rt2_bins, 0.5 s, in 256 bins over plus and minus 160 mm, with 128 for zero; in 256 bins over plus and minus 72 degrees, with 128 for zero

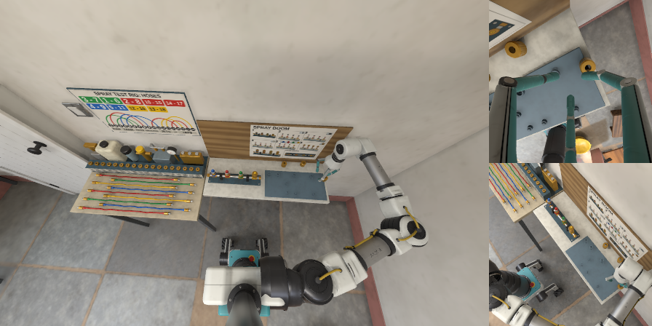R 538 -453 68, 0 0 -100, -87 -50 0, 46, tips 0 -29 200, 25 14 200, -25 15 200. Base. Camera 123 -10 981, 47 1 -88, 1 -100 -1

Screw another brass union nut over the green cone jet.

0 129 110 116 129 128 132 188 128 128 128 128 128 128 128 128 128 128 128 128
